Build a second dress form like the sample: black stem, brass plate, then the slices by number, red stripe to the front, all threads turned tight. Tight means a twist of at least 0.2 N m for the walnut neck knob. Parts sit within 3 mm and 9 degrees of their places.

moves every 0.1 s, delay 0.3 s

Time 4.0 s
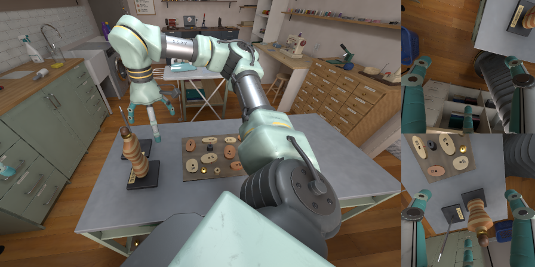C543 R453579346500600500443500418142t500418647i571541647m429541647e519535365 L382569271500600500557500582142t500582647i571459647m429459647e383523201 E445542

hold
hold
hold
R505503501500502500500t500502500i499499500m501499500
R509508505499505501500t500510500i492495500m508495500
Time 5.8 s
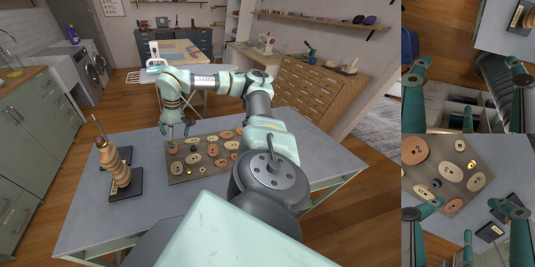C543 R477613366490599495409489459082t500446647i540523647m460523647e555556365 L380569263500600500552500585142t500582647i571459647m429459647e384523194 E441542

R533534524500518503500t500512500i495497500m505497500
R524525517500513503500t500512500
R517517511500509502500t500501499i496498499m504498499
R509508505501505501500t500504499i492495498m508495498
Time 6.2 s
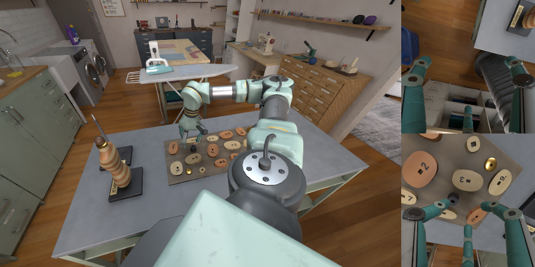C543 R490628377485599498402485485059t500457647i530517647m470517647e568557360 L379569263500600500552500585142t500582647i571459647m429459647e384523194 E441542

Rt500501500i499499500m501499500
Rt500506500i496498499m504498499
R500498498500500500500t500502501i503502501m497502501
Rt500501500i500500499m501500500
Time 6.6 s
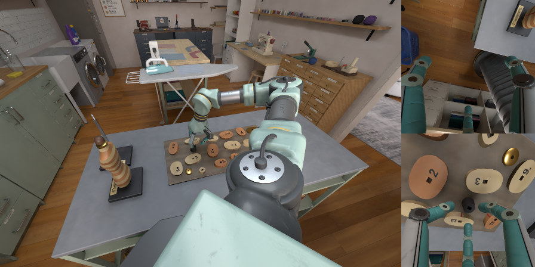C543 R496634381483598499402483495048t500463646i526515646m474515646e570557358 L379569263500600500552500585142t500582647i571459647m429459647e384523194 E441542

Rt500501500i503502501m497502501
R500498499
hold
hold
hold
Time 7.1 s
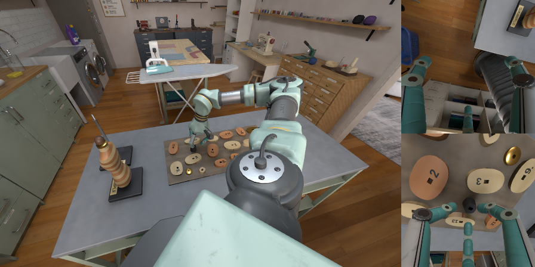C543 R496634381483598499402483496044t500468646i525514646m475514646e571557358 L379569263500600500552500585142t500582647i571459647m429459647e384523194 E441542

R500498498
R500497497
hold
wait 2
R501503499
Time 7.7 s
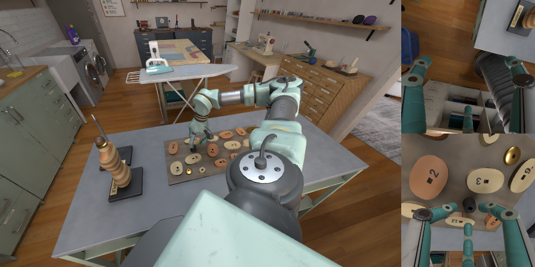C543 R496634381483598499402483496046t500469646i526515647m473515647e571557358 L379569263500600500552500585142t500582647i571459647m429459647e384523194 E441542

R501508500
R501516500
R501519501
R501517500
R501512499t500504500i496498500m504498500
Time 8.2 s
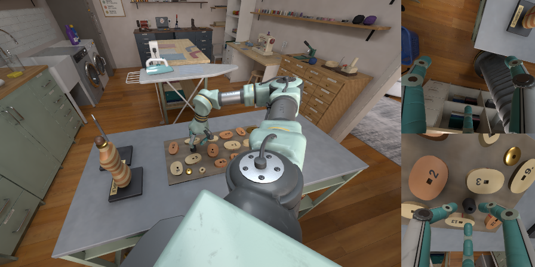C543 R496635381483598499402483496046t500469646i526515647m473515647e570557358 L379569263500600500552500585142t500582647i571459647m429459647e384523194 E441542

R501506498t500512500i489494500m511494500
Ri489494500m511494500
R500499499t500503500i498499499m502499499
R500499499t500500499i495498497m504498497
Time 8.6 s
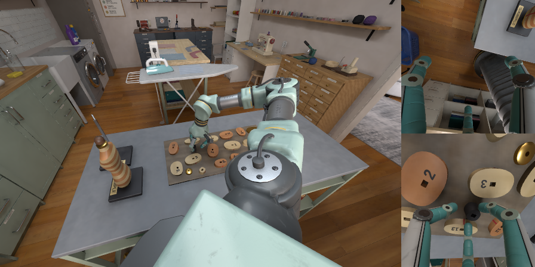C543 R496641382483598499402483496045t500469646i526515647m474515647e569558359 L379569263500600500552500585142t500582647i571459647m429459647e384523194 E441542

Rt500502498i491495495m509495495
Rt500506496i488493494m512494494
hold
Rm511496495
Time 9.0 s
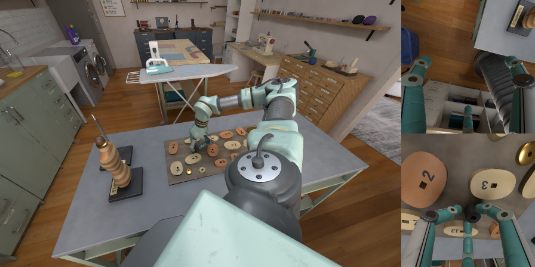C543 R496642382483598499402483496031t500477646i521512647m479512647e569558359 L379569263500600500552500585142t500582647i571459647m429459647e384523194 E441542

Rt500501500i489498496
hold
Rm511498496
hold
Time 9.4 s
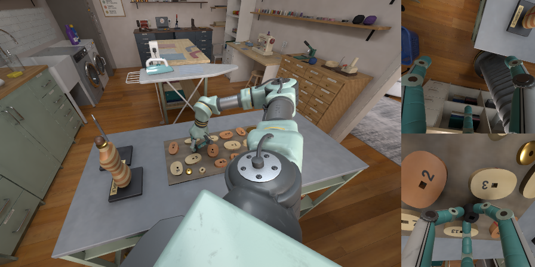C543 R496642382483598499402483496024t500483643i520507645m480508645e568558359 L379569263500600500552500585142t500582647i571459647m429459647e384523194 E441542

R500496499
R500494499
R499487498
R497480498
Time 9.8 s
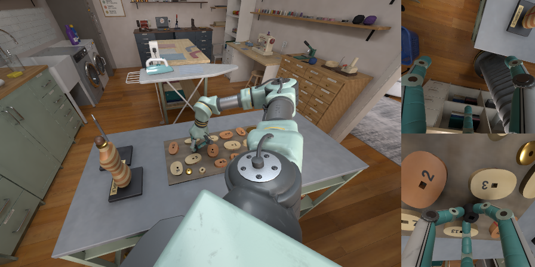C543 R496642382483598499402483496024t500483643i520507645m480507645e568558359 L379569263500600500552500585142t500582647i571459647m429459647e384523194 E441542

R490471497
R482464496500499500500
R469458494500497500500
R459455493500496500500
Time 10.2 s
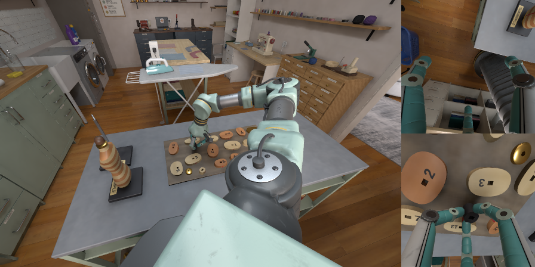C543 R495637381483598499402483496024t500483643i520507645m480507645e569557359 L379569263500600500552500585142t500582647i571459647m429459647e384523194 E441542

R452455492500496500500e461500517
R450455493500496500500e455497517
R449454492500496500500e451493516 Le500500502
R449454492500496500500e448492515
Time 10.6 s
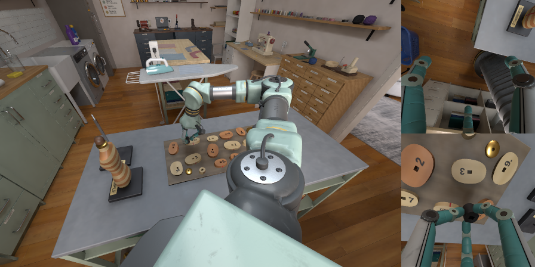C543 R484624380483598499402482492023t500483643i520507645m480507645e564558361 L379569263500600500552500585142t500582647i571459647m429459647e384523194 E441542

R450454491500496500500e446489511
R450453492500496500500e444485509
R449454492500496500500e443482506
R449454492501496500500e441479503
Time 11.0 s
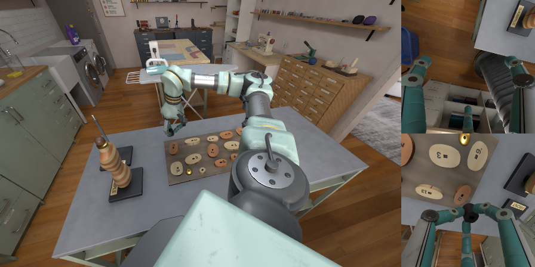C543 R467610378483598498402483488023t500483643i520507645m480507645e549556367 L380570263500600500552500585142t500582647i571459647m429459647e384523194 E441542

R449454491501496500500e441477499
R449454491501496501500e442474495
R449456491500496501500
R449458492500496501500
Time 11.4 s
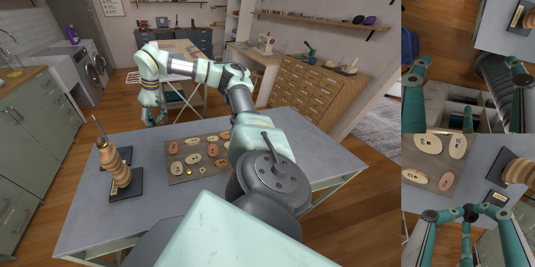C543 R447593375483599497403483482023t500483643i520507645m480507645e526549369 L380570263500600500552500585142t500582647i571459647m429459647e385523194 E441542

R449465491500497500500
R448473491
R447483490501499500500
R447489491
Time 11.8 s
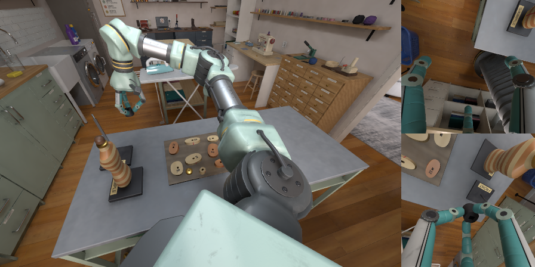C543 R431579373483598496404482478023t500483643i520507645m480507645e511540367 L380569263500600500552500585142t500582647i571459647m429459647e385523194 E441542

R451494491
R458495492
R469496493
R480497495
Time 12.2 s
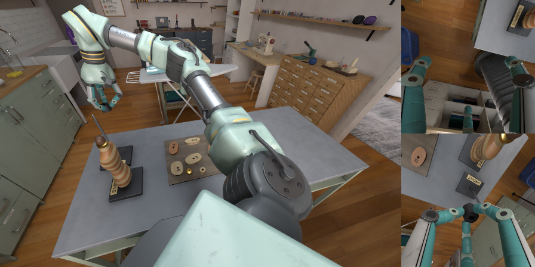C543 R410573371484599496404483477023t500483643i520507645m480507645e487533357 L380569263500600500552500585142t500582647i571459647m429459647e385523194 E441542

R491497497
R497498498
R501498499
hold
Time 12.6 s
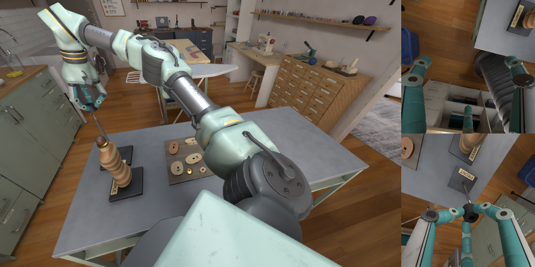C543 R402573369484599496404483477023t500483643i520507645m480507645e478532352 L380569263500600500552500585142t500582647i571459647m429459647e385523194 E441542

hold
hold
hold
hold
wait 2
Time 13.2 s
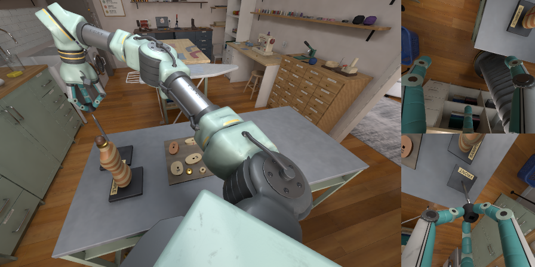C543 R401573369483599496404483477023t500483643i520507645m480507645e477532351 L380569263500600500552500585142t500582647i571459647m429459647e385523194 E441542

hold
R503499498
hold
hold
R502498499
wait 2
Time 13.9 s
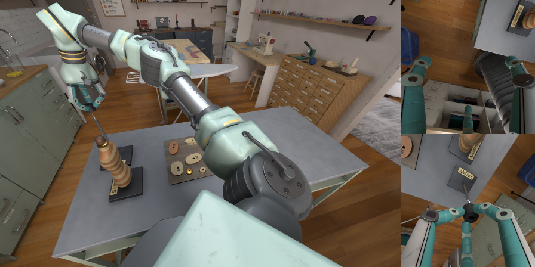C543 R401573369483599496404483477023t500483643i520507645m480507645e477532351 L380569263500600500552500585142t500582647i571459647m429459647e385523194 E441542

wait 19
R501501497499501502500
R501504496499502503500
R501508496499502504500
R501511496499502504500
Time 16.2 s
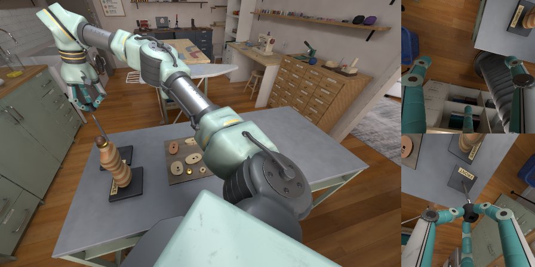C543 R401573369483599496404483477023t500483643i520507645m480507645e477532351 L380569263500600500552500585142t500582647i571459647m429459647e385523194 E441542

R502515498
R502519498
R502523498
R501525498
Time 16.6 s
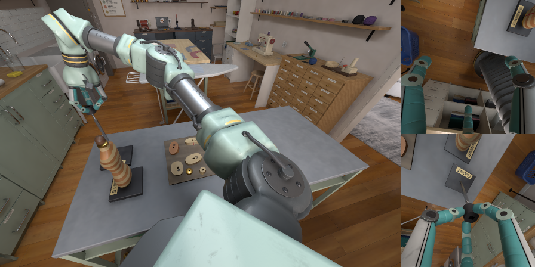C543 R401575369479598496405479479023t500483643i520507645m480507645e480535354 L380569263500600500552500585142t500582647i571459647m429459647e385523194 E441542

R501524498499500503500
R502520499499500506500
R503514500497500512500
R504508500497500516500
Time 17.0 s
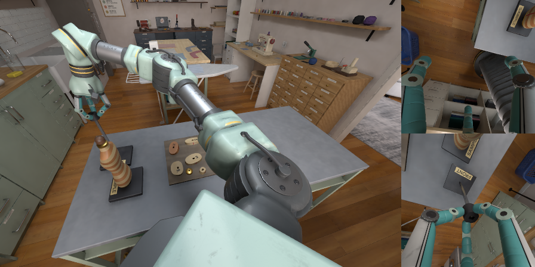C543 R401584368478597495405478480023t500483643i520507645m480507645e482542357 L380569263500600500552500585142t500582647i571459647m429459647e385523194 E441542

R504504500496500518500
R503504499497500515500
R502513499
R501525499
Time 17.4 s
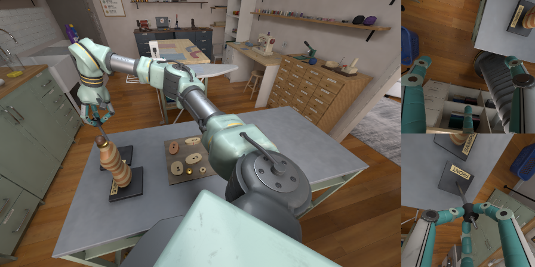C543 R401589369467594493408467481023t500483643i520507645m480507645e489549361 L380569263500600500552500585142t500582647i571459647m429459647e385523194 E441542

R500537499500500500500
R501545499
R501549499500500499500
R501550499
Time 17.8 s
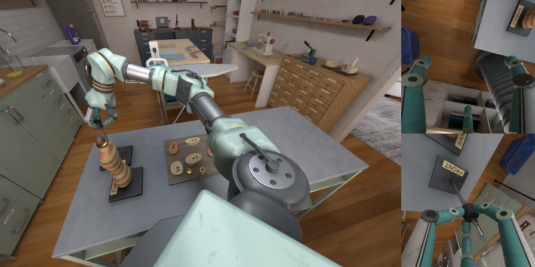C543 R401595369455589490413454482023t500483643i520507645m480507645e496559364 L380569263500600500552500585142t500582647i571459647m429459647e385523194 E441542

R501550499
R501550499
R501549499501500500500
R501548499
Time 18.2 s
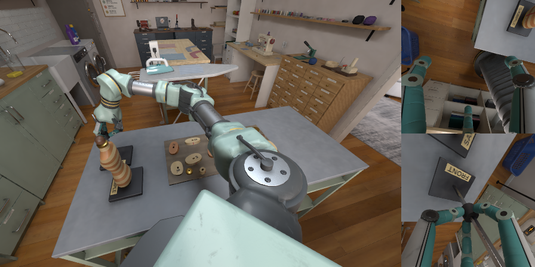C543 R401613369456589490412455482023t500483643i520507645m480507645e497568364 L380569263500600500552500585142t500582647i571459647m429459647e385523194 E441542

R501544499
R501537499500500499500
R501526499
R501515499
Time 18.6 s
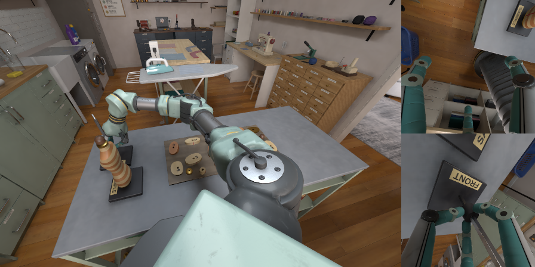C543 R401630369457590490412456482023t500483643i520507645m480507645e497577362 L380569263500600500552500585142t500582647i571459647m429459647e385523194 E441542

hold
hold
hold
Lt500494503i497501502m503502502
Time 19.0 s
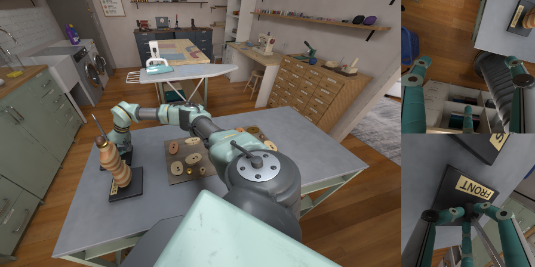C543 R401640368458590490412456482023t500483643i520507645m480507645e496581360 L380569263500600500552500585142t500582647i571459647m429459647e385523194 E441542

Lt500466510i483508507m516510507
Lt500434508i463518510m536521510
Lt500411492i453523508m546527508
Lt500417474i457522503m542525503
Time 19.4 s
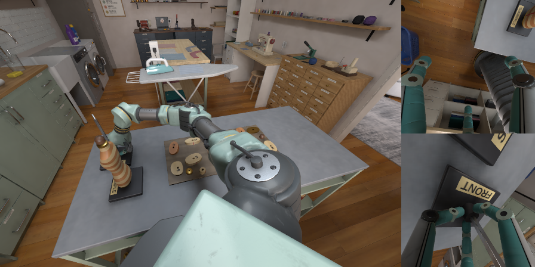C543 R401640369457590490412456482024t500483643i520507645m480507645e496581360 L380569263500600500552500585142t500579648i570459647m430460647e385523194 E441542

Lt500447475i473514499m526515499
hold
Lt500495496i494503498
Lt500503502i490507491m507504492
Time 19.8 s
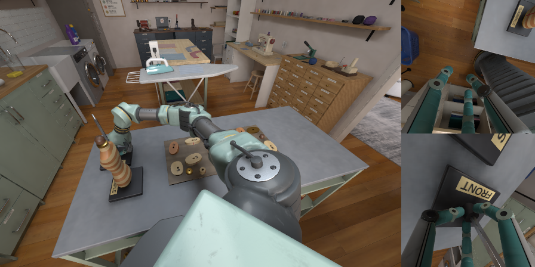C543 R401640369457590490412456482024t500483643i520507645m480507645e496581360 L380569263500600500552500585035t500481641i523482657m475486657e385523194 E441542

Lt500516510i496505476m506503477
Lt500525513i503502460m502501459
Lt500526511i509498465m494496461
Lm492494474
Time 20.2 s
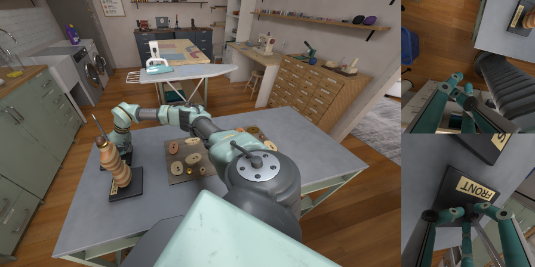C543 R401640369457590490412456482024t500483643i520507645m480507645e496581360 L380569263500600500552500585021t500470633i509491651m488494652e385523194 E441542

Lt500515508i500498486m499496489
Lt500506502i502498494m498498497
Li502499497m499499498
Rt500499500i491498496m509499496
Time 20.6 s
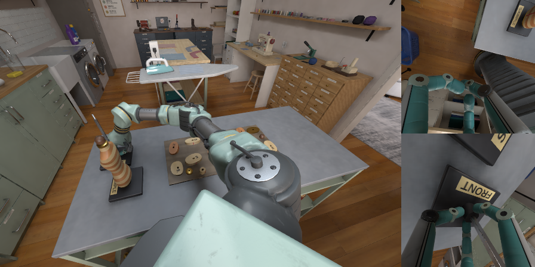C543 R401640369457590490412456482024t500483643i520507645m480507645e496581360 L380569263500600500552500585009t500494644i514492614m486493612e385523194 E441542

Rt500495502i496502499m503502499
Rt500490503i502505501m497505501
Rt500490503i504506501m495507502
Rt500493502i504507501m495506502
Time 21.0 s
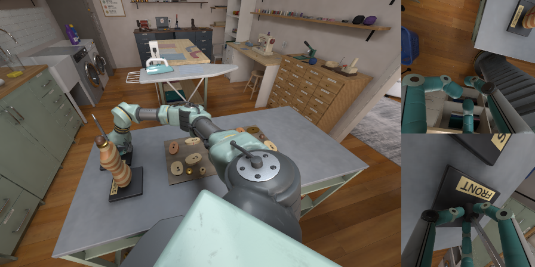C543 R401640369457590490412456482024t500483643i520507645m480507645e496581360 L380569263500600500552500585009t500500646i516491608m484491608e385523194 E441542

Rt500494502
Rt500494501i501502500m499501500
Rt500494502
Rt500493502
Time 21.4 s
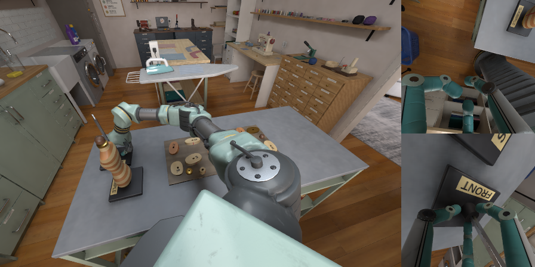C543 R401640369457590490412456482036t500476645i524512646m476513646e496581360 L380569263500600500552500585009t500500646i517491608m484491608e385523194 E441542

Rt500493502
Rt500493502
Rt500493502
R502498499t500492502
R502497499
R503494499t500492502
R505490500
R512485501
